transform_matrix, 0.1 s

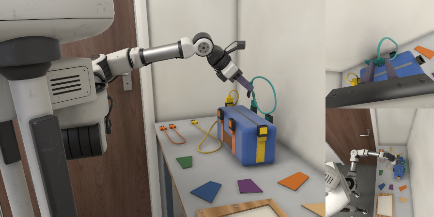R 850 -42 254, 62 -37 -69, -64 -74 -18, 29. Base. Camera 1 -567 467, 62 73 -28, 75 -66 -6
matrix: 0.444 -0.644 0.623 0.850 -0.556 -0.743 -0.372 -0.042 0.703 -0.182 -0.688 0.254; gripper: 0.029
base: 0.000 0.000 0.000

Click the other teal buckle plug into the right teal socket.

matrix: 0.497 -0.594 0.632 0.851 -0.401 -0.804 -0.439 -0.085 0.769 -0.035 -0.638 0.231; gripper: 0.000
